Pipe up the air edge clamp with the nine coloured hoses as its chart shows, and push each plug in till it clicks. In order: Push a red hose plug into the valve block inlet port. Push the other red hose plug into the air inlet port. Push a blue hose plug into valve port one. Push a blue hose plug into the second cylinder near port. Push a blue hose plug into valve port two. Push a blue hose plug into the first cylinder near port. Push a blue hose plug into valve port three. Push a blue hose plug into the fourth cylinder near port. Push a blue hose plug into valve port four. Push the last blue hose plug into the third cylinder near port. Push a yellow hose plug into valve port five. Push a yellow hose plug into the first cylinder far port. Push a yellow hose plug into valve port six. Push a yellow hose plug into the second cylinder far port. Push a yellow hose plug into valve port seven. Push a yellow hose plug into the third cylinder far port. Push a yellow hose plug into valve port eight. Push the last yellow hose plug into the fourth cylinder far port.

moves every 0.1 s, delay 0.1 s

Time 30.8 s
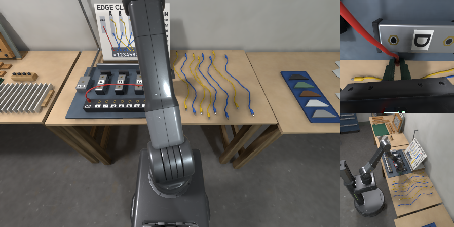C555 R500670409522598502487501599012e483534360 E500555

hold
R503486500
R504472500500500501500
R496459503500500505500
R484454507499499510500
R474452510498499514500
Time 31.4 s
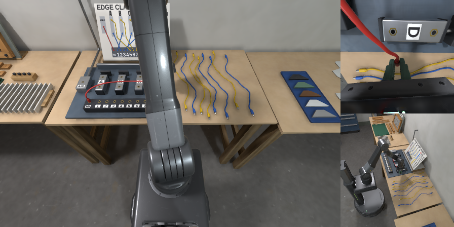C555 R498654411514599502487500599012e486526350 E500555

R468454511497499516500
R461457511497499517500
R456461511497499517500
R451468509497499517500
R447474508497499516500
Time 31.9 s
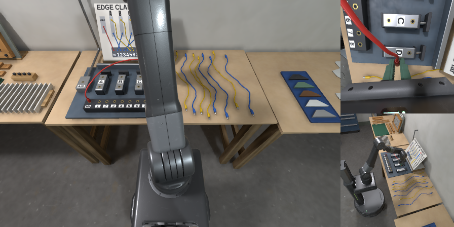C555 R473632417482598497485501599012e486521343 E500555

R444480507498499515500
R442485506498499514500
R441490504498499513500
R441493504498499512500
R441495503498500512500
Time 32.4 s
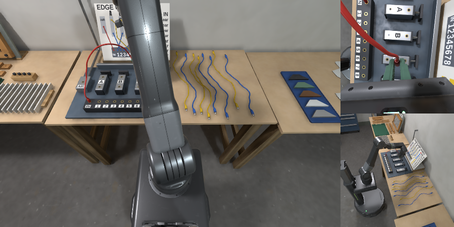C555 R446626420463592493483501599012e480523345 E500555

R441497503498500511500
R441498502499500510500
R441500502499500510500
R442501502499500510500
R442503502498500510500
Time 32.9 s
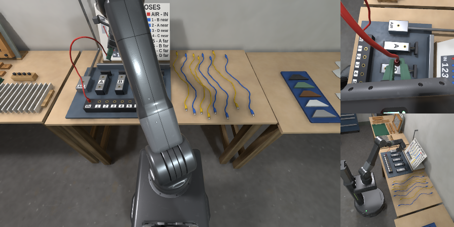C555 R415625422447584490482500598012e470529349 E500555

R442504500498500510500
R443506499499500510500
R444510498499500510500
R447517496499500509500
R455528492499500507500
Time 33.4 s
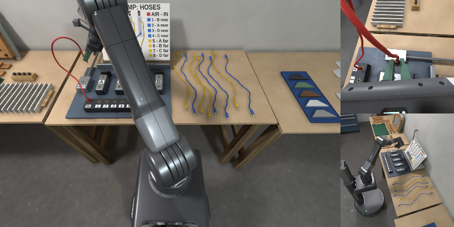C555 R384630421433573487481500598012e457539354 E500555

R465538488499500505500
R478542488500500504500
R489540489
R497532492
R500524494
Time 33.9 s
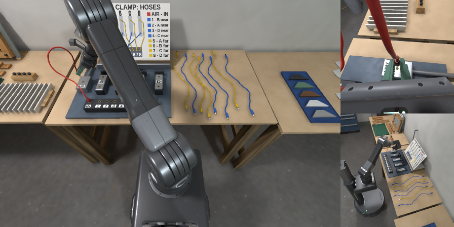C555 R373649416429569486481500598012e449549359 E500555

R501513497
hold
hold
hold
hold
R502502499
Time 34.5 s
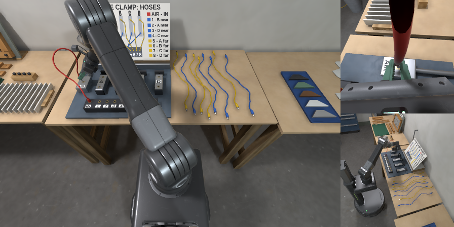C555 R373653416429570487481500598012e448551360 E500555

R503506500
R502509500
R501509500
R501505499
hold
